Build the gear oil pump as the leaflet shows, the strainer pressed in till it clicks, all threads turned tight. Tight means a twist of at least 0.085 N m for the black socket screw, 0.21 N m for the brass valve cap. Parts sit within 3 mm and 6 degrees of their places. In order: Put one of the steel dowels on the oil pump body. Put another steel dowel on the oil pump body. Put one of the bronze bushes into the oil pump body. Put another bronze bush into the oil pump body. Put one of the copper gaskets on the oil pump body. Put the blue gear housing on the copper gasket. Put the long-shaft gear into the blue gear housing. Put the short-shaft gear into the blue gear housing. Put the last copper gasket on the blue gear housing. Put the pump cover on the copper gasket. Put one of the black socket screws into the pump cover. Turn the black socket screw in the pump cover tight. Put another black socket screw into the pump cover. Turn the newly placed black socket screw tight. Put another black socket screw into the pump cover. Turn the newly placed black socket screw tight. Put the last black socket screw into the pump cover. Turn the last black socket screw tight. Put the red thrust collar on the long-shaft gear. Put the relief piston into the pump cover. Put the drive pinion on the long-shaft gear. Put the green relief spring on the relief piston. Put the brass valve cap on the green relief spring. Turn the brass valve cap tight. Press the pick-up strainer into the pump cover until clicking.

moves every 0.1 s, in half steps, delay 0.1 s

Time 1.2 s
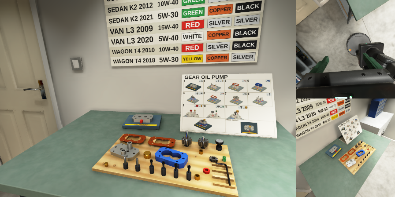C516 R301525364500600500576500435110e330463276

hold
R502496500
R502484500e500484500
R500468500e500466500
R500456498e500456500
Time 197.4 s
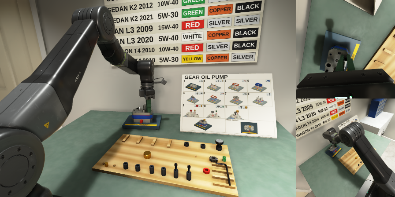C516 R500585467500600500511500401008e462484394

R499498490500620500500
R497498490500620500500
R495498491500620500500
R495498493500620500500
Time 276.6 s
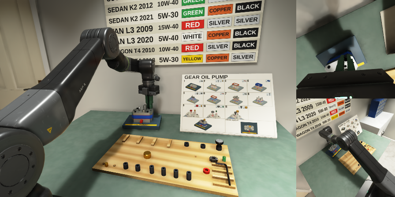C516 R501585482500600500584500446009e462498402

R503498494500550500500
R505498492500594500500
R505498490500616500500
R503498490498620500500
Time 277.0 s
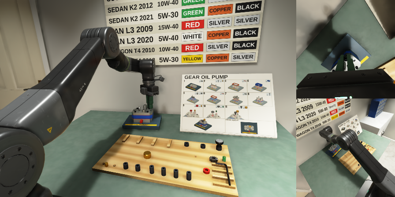C516 R502585481500600500551500414009e463497402

R503498490498620500500
R501498490500622500500
R499498490500620498500
R499498492500612498500
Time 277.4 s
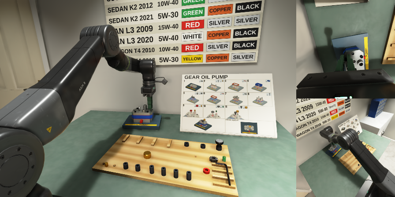C516 R502585479499600500464500407009e463496401

R499498494500570500500
R500498496500526500500
hold
hold
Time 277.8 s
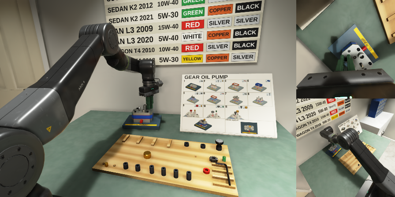C516 R502585479500600500429500430009e463495400

R502498498500500500510
R502498498500500500506
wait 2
R498498498500490498500
R498498500500450498500
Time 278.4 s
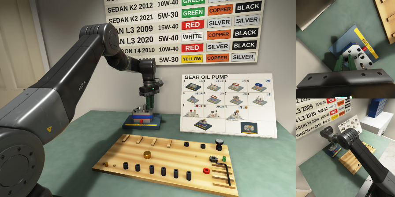C516 R502585479499600500429500430015e463495400

R500498504500406500500
R502500504500384500500
R501498506500380500500
R499498506500380500500
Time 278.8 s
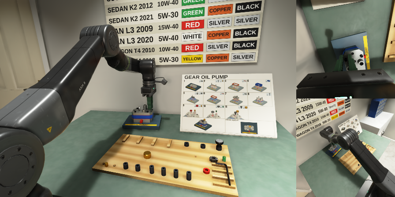C516 R502585480500600500479500402015e463496401

R498498504500380500500
R496498504500380500500
R494498503500388500500
R496500502500430500500
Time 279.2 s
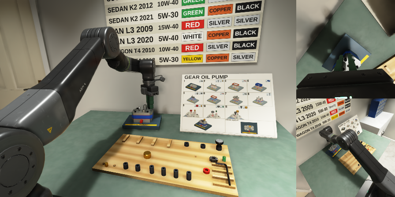C516 R502585481500600500564500423015e463497402

hold
hold
R500498498500500500500
hold
hold
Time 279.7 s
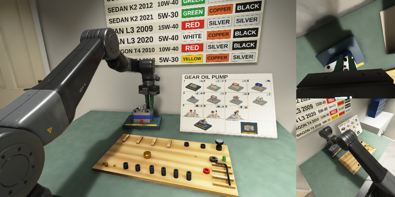C516 R502585482500600500585500447015e463498402

R498496498500500500485
hold
hold
hold
hold
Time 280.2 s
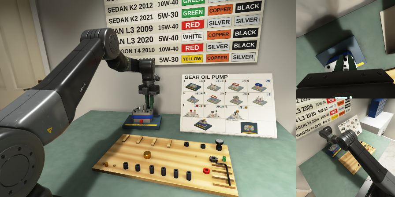C516 R501585482500600500585500447011e462498402

hold
R502500496500508500500
R503500494500550500500
R505500492500596500500
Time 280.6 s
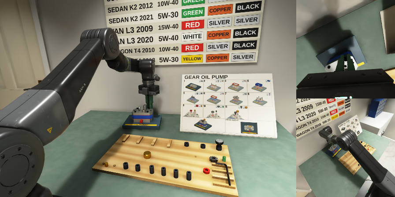C516 R501585482500600500583500445008e463498402

R505500490500616500500
R503500490500620500500
R501500490500620500500
R499500490498620500500
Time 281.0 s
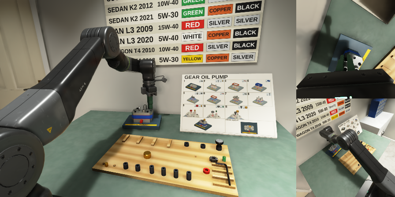C516 R502585480500600500520500402008e463497401

R499500490498620500500
R497500492500612498500
R499500494500570498500
R500500498500526500500
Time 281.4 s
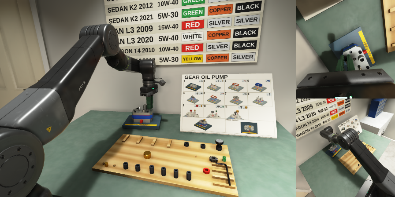C516 R502585479500600500437500422008e463495400

hold
hold
R500498498500498500510
R500498498500498500506
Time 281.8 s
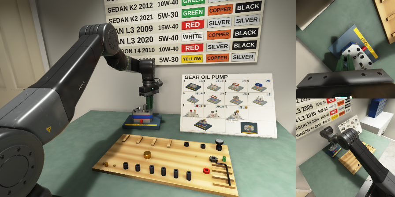C516 R502585479500600500429500430008e463495400

hold
R500498498
R500498498500492498500
R500498500500450500500
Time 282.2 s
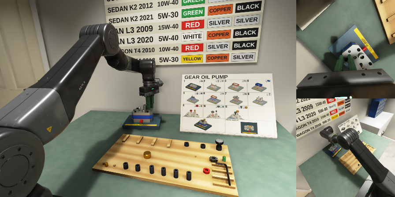C516 R502585479500600500429500429014e463495400

R500498504500406500500
R501498506502384500500
R501498506500380500500
R500498504500380500500
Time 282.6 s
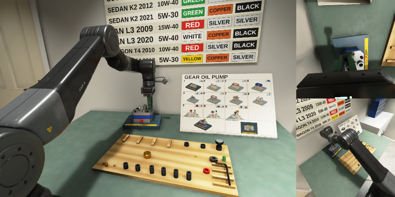C516 R502585480500600500491500400014e463496401

R498500504500380500500
R496498504500380500500
R494498503500390500500
R496498502500432500500
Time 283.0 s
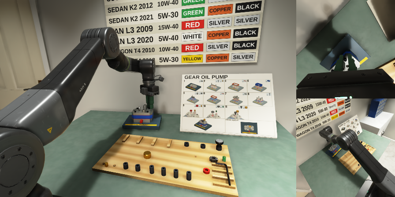C516 R502585481500600500572500430014e463497402

R498498498500474500500
hold
hold
R500498498500502500486
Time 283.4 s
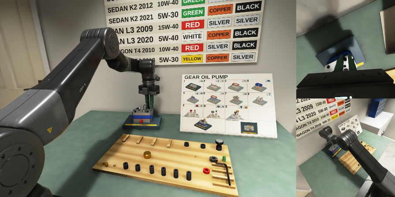C516 R501585481500600500585500447014e462498402

hold
hold
hold
R500498496500508500500
R503498494500550500500
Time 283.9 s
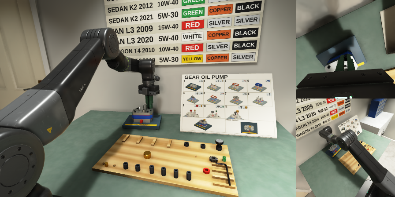C516 R501585482500600500584500446009e462498402

R505498492500594500500
R505498490500616500500
R503498490500620500500
R503498490500620500500
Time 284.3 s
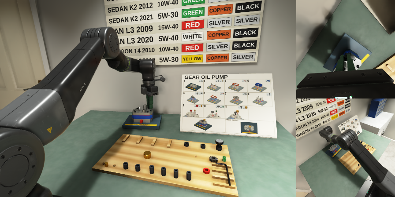C516 R502585481500600500541500409009e463497401

R501498490498620500500
R499498490498620500500
R497498492500612498500
R499498494500570498500
